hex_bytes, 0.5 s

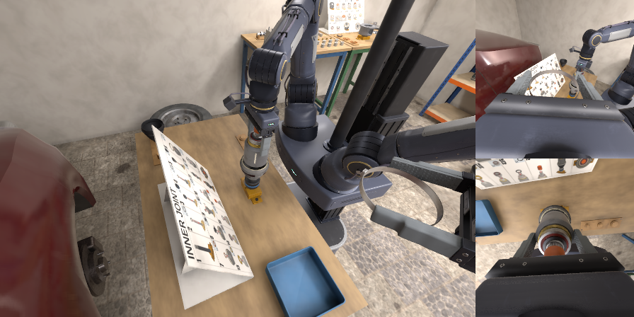R 73 421 485, 0 100 0, -36 0 93, 76. L 207 218 168, -78 18 60, 61 0 79, 92. Base. Camera 656, 3 71 70, 100 -4 0

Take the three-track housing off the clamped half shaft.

7FFAE15807FA7F67FE6B08038087FA80D8027F545D800800800
